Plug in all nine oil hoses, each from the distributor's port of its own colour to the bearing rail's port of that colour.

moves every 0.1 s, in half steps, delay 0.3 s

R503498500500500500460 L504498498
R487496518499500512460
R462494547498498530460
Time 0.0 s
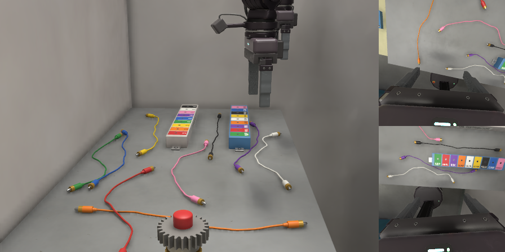C516 R566541574500600500495500600110e627451614 L537552477500600500495500600110e595466433

R444494583501496544500
R435494613505496552460
R442500621510498549460
R456508615514502539460 L501500498
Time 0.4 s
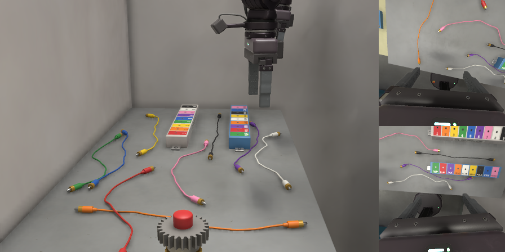C516 R560541581485599499494500600096e631454619 L537552477500600500495500600110e595465433

R468514609517504531467
R476526608523504523500e535586530
R482542612526502516500e525532510
R488558614528502505500
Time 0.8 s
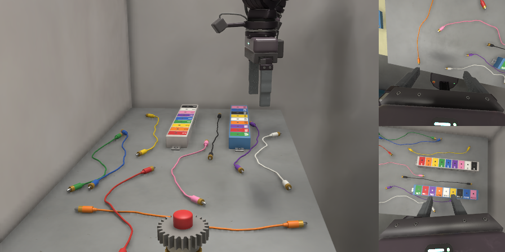C516 R548542607454589505495491599039e645472633 L537552478500600500495500600110e595466433

R496572614531500495500 L504498498
R497574591527496490500
R497554557520496489500e481592509
R501538533512496489500e488634506
